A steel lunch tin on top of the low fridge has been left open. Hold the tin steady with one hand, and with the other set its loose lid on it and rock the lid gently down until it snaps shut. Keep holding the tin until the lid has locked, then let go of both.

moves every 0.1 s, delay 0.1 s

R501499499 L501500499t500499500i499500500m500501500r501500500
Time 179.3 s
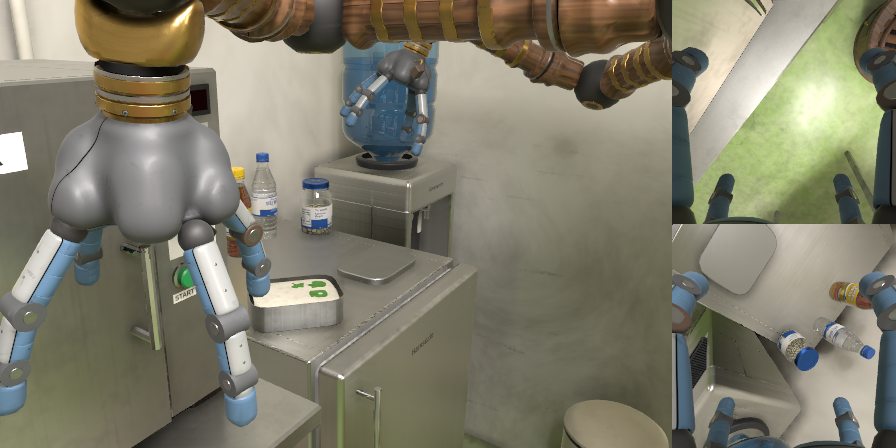C519 R526551577459591497431472567195t500390679i609500679m500609679r391500679e651527581 L462556355489598515568496573196t500610679i610500679m500390679r390500679e495492444

R499501491501501501500 L509499496498500500500t500495500i495500500m500505500r505500500e503492505
R496504478503504503500 L521497491496500501500i495500500m500505500r505500500e506483508
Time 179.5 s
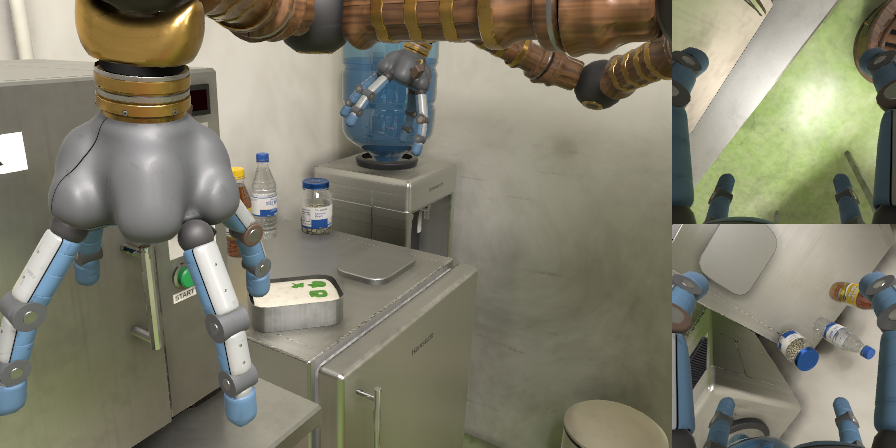C519 R526551577459591497432471567195t500390679i609500679m500609679r391500679e651527581 L463556355489598514568497573196t500609679i609500679m500391679r391500679e495492444

R494507464505506506500 L534493496493502501500t500496500i495500500m500505500r505500500e515491518
R493510453507507508500 L544491508491505501500t500498501i495500501m500505501r505500501e529506535
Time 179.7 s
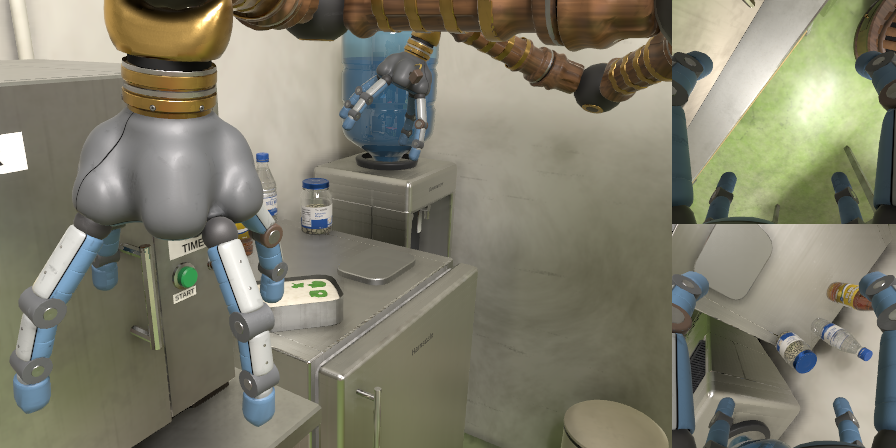C519 R525553571457590502435468569195t500390679i609500679m500609679r391500679e651529580 L469555353488599511568500573191t500605679i605500679m500395679r395500679e496488445

R493513449507508508500 L542488524491507500500t500490503i484500504m500516504r516500504e541510545
R493514449507508509500 L533485537492509499500t500501500i499500500m500501500r501500500e551507549
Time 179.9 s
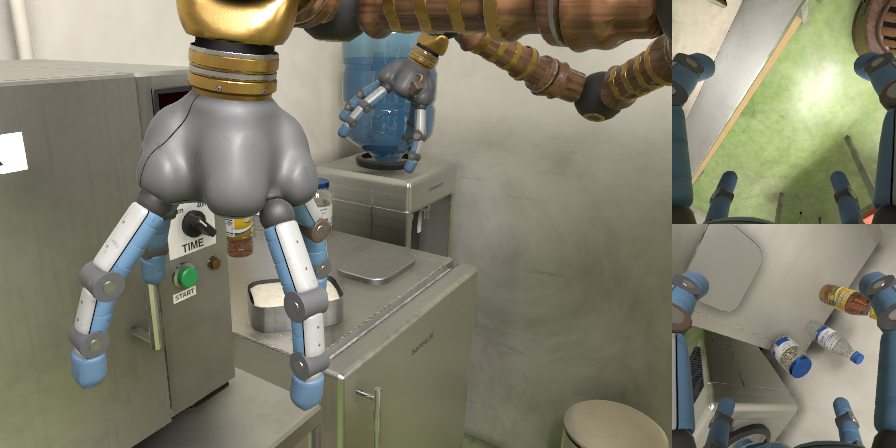C519 R523555560451587509442460570195t500390679i609500679m500609679r391500679e651533578 L478553356487599504571506570187t500604679i602500679m500398679r398500679e501489452

R493515448506507510500 L523483545494511498500t500495501i491500502m500509502r509500502e556503547
R494516448506506511500 L516482548497512496500t500504498i508500498m500492498r492500498
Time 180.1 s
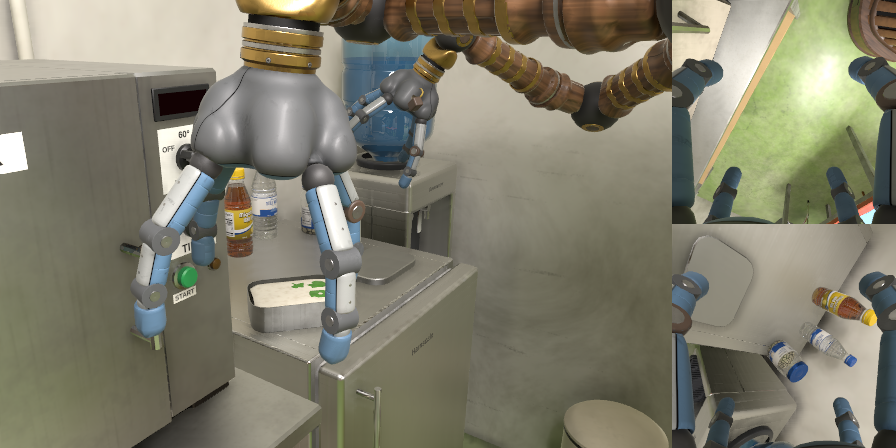C519 R521558550446582517449452572195t500390679i609500679m500609679r391500679e648539576 L485549365488599499576510564178t500601680i596500681m500404681r404500681e512490462

R495517448506506513500 L513481548499512495500i506500498m500494498r494500498
R496518448506505514500e492537476 L512482548500512496500
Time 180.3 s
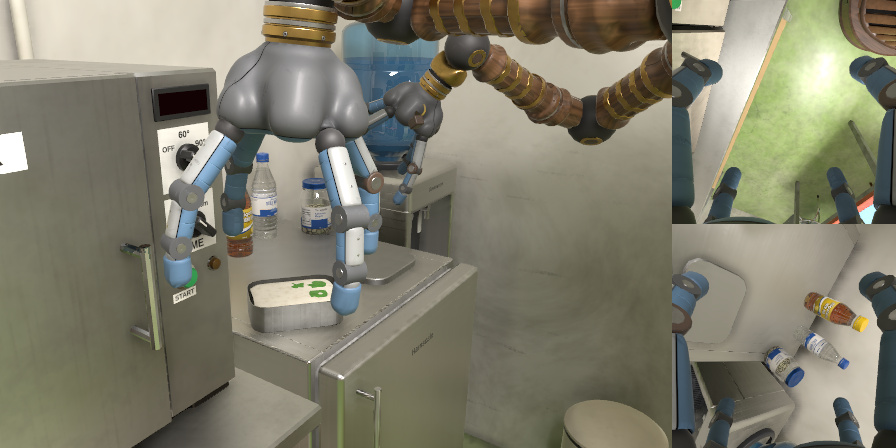C519 R519562539440576523457445572195t500390679i609500679m500610679r391500679e645545572 L488545376491600498582509556179t500601680i598500681m500402681r402500681e524490472

R498519450506504515500e498536475 L513483549501513496500
R499521452505502517500e506537472 L516484549501513496500e558478522
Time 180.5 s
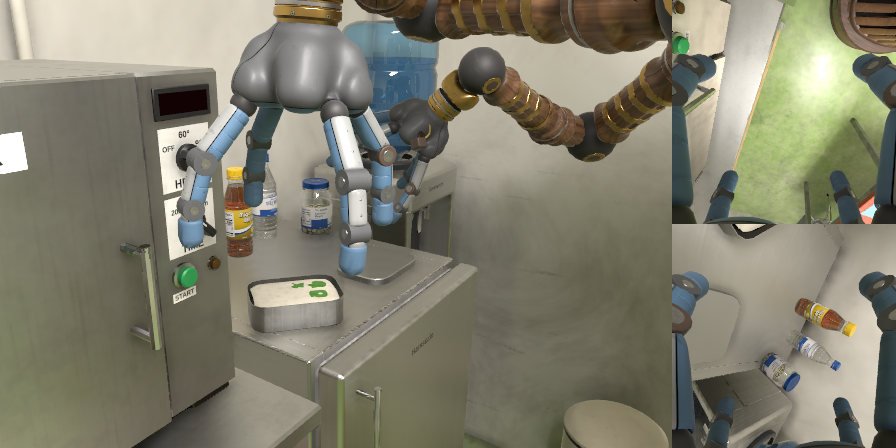C519 R518566528433568529467437571195t500390679i609500679m500610679r391500679e643554566 L490541386493600499587507548186t500603679i602500679m500398679r398500679e536489478

R499523456504500518500e516535473 L519487548501513497500e563471519
R501522462503498518500e524529476 L523489548502513498500e562482515
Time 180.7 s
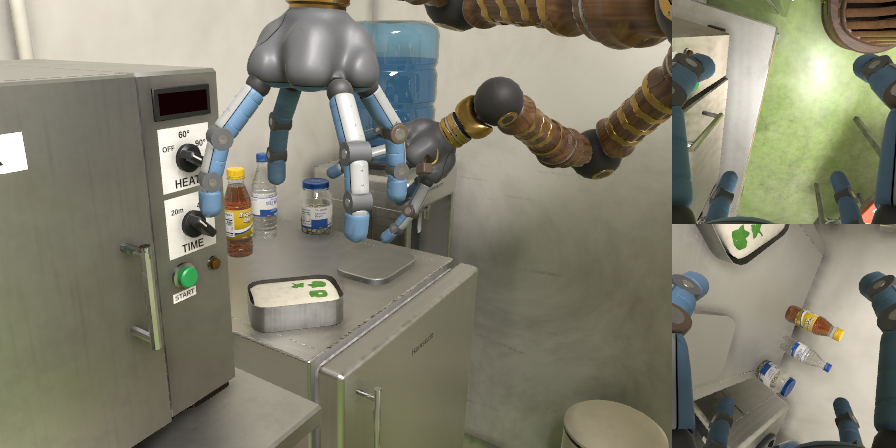C519 R518571517425558532477431569195t500390679i609500679m500610679r391500679e644562560 L494538397495600499592505539187t500603679i603500679m500397679r397500679e548485483

R501521467502496518500e531520482 L523492548503514499500e560496511
R501522473501494517500e534512488 L520495548503515501500e559502508
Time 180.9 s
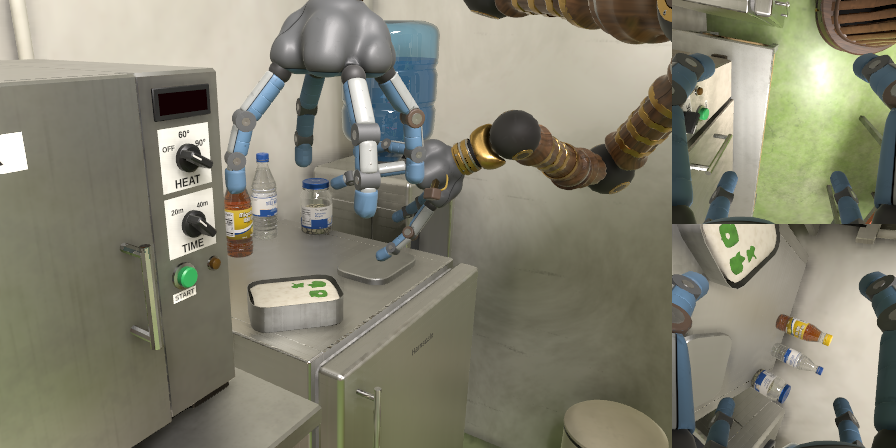C519 R518575509417546532485427567195t500390679i609500679m500610679r391500679e649569554 L499536409496600501595503530187t500603679i603500679m500397679r397500679e563480487

R500522479499492516500e535504495 L516498549503516502500e558504504
R500521485498490516500 L513500549504517503500e555505502
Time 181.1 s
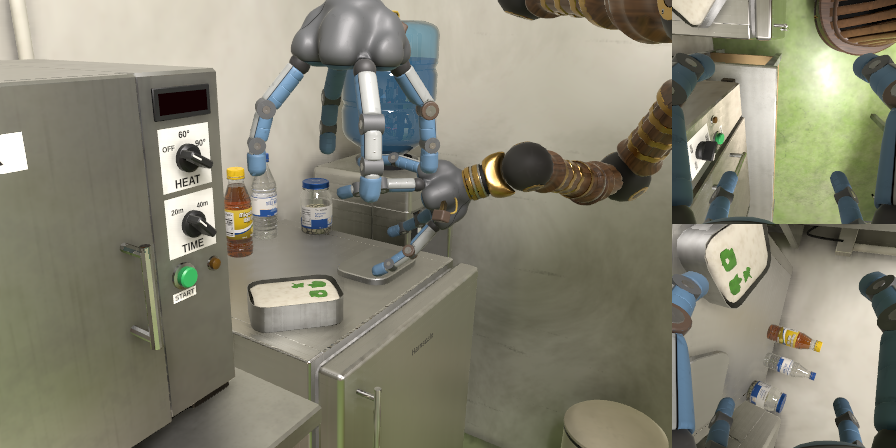C519 R518580503410535528492426567195t500390679i609500679m500610679r391500679e656573551 L504535420495600503598504518187t500603679i603500679m500397679r397500679e577481489

R499519490498488514500 L507502547505517504500e544505499
R498518494498486513500 L501504543505517505500e534506498
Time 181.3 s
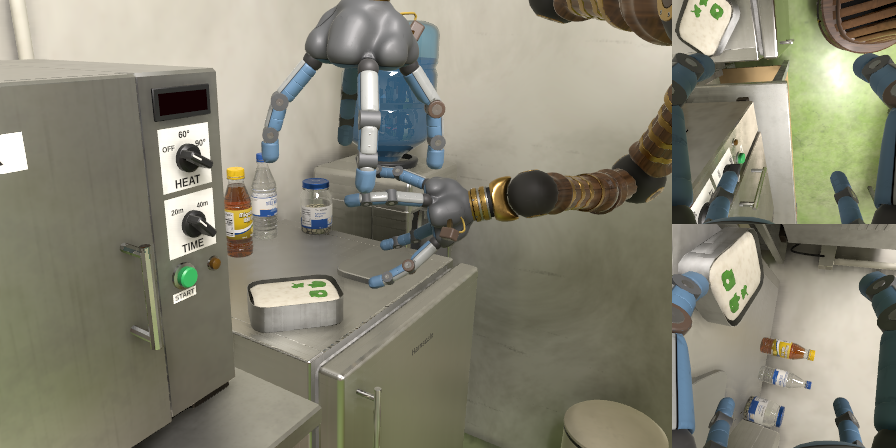C519 R518584500405524520496427568195t500390679i610500679m500610679r391500679e664573550 L506535431493600506600507505187t500603679i603500679m500397679r397500679e589482489

R495517499498485512500 L495505539505517507500e526505497
R492516502498485510500 L490506536506516507500
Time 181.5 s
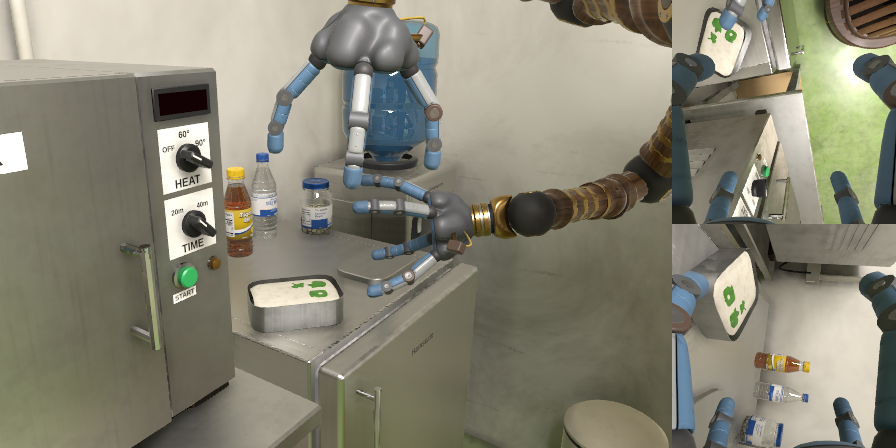C519 R517587498402515509496428569195t500390679i610500679m500610679r391500679e670573549 L506536441490599510599511492187t500603679i603500679m500397679r397500679e597483489

R491514504498486508500 L489507535506516508500
R490511506498489505500 L488508534505516508500
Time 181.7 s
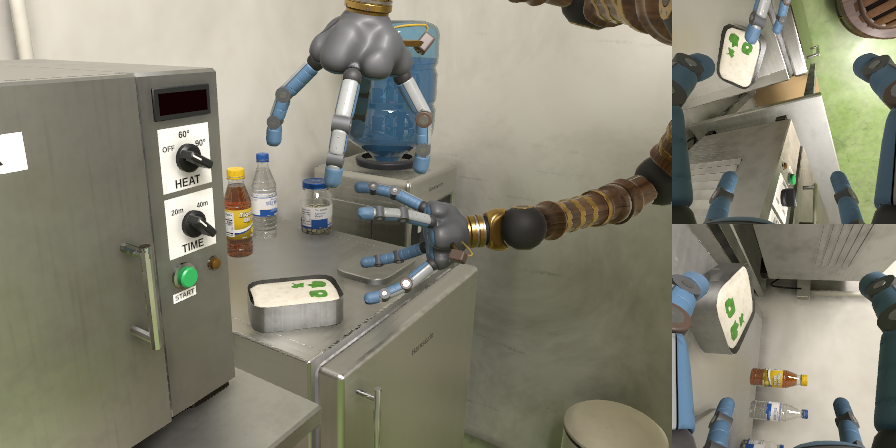C519 R515590497400507498494428570195t500390679i610500679m500610679r391500679e675574547 L503538450486598515597517481187t500603679i603500679m500397679r397500679e602484488

R493507506499493503500e505507490 L488508535504517508500
R497502505500497501500e502503497 L488507535504517509500
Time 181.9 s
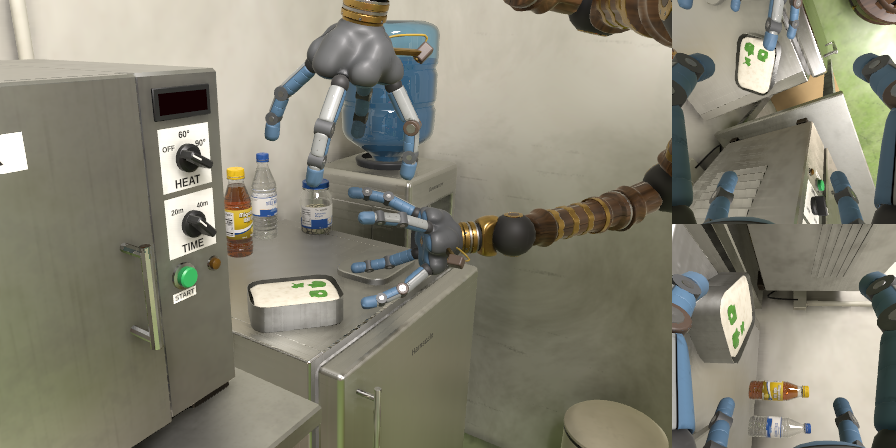C519 R513592498400504491491429570195t500390679i610500679m500610679r391500679e678576543 L501540458483596520592523469187t500603679i603500679m500397679r397500679e605487488

Re501500500 L488506536503517509500
L487505537502517508500
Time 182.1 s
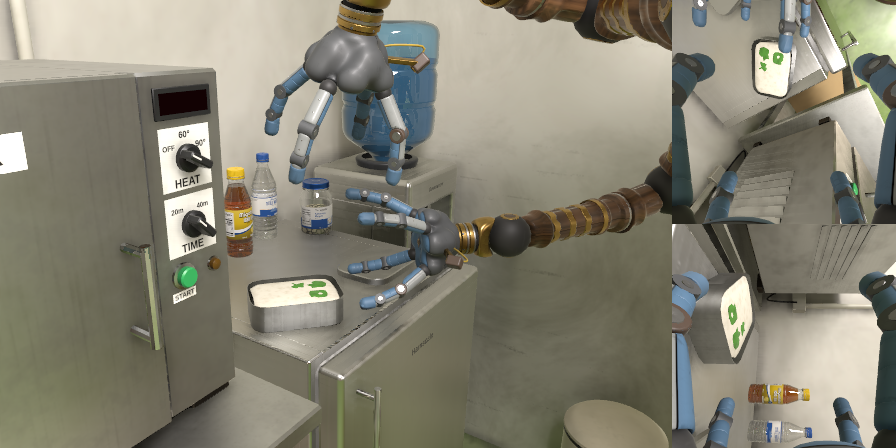C519 R512593499401503489490429570195t500390679i610500679m500610679r391500679e679577542 L498541467479595525586530458187t500603679i603500679m500397679r397500679e607490487

L487505539501517508500e502510499
L488505541500517508500
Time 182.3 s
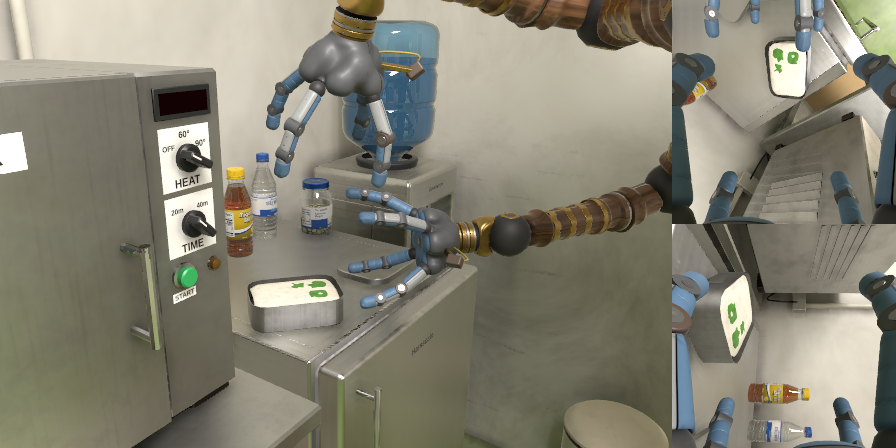C519 R512592499401503489490429570195t500390679i610500679m500610679r391500679e679577542 L495542476478593528577534447187t500603679i603500679m500397679r397500679e608492487

L489505542499517507500
L490505542498517506500
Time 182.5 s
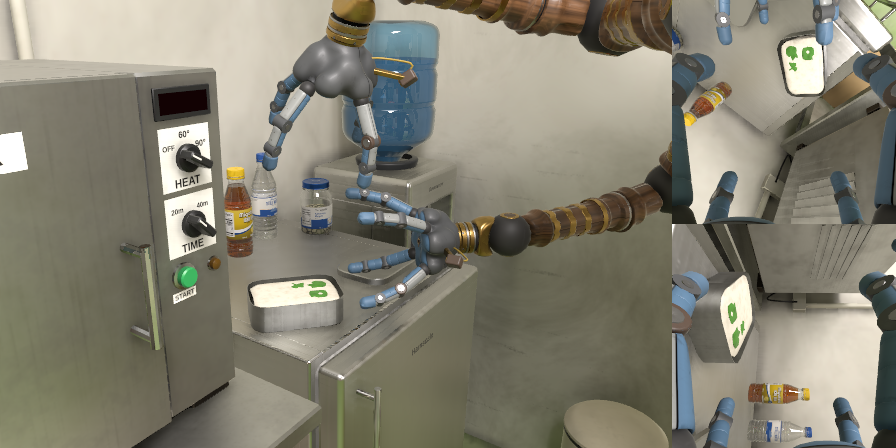C519 R512593499401504489490429570195t500390679i610500679m500610679r391500679e679577542 L493544486477592530568538437187t500603679i603500679m500397679r397500679e609495487

L492508542497517506500
L494511542496517505500e496512500
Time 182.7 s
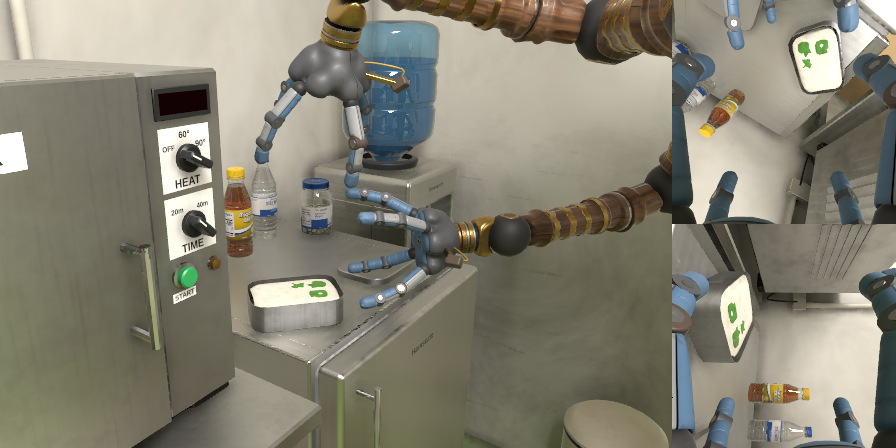C519 R512593499401504490490429570195t500390679i610500679m500610679r391500679e679577542 L491545496477592531557538427187t500603679i603500679m500397679r397500679e609498487

L497515540495517504500e495512500
L498517539495517503500e493514500
